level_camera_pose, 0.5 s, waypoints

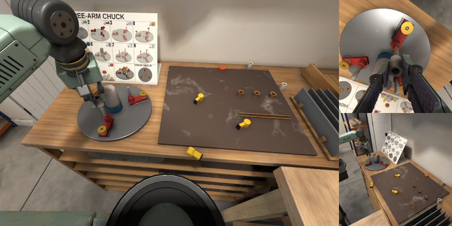R -231 332 331, -9 98 18, -91 0 -42, 20. Camera 1337, 0 78 63, 100 0 0
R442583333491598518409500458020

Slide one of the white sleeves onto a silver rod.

R442590333492598518409500458012
